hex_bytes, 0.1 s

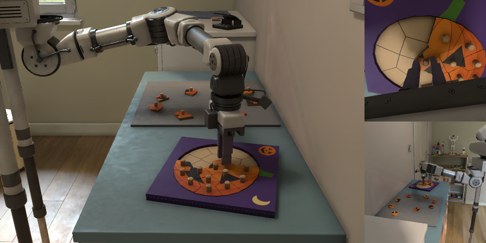R 92 410 782, -1 100 0, 22 0 -98, 22. Base. Camera 1229, 0 38 92, 100 1 0

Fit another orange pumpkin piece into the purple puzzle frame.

82776A77F8027FF855CCB800800800
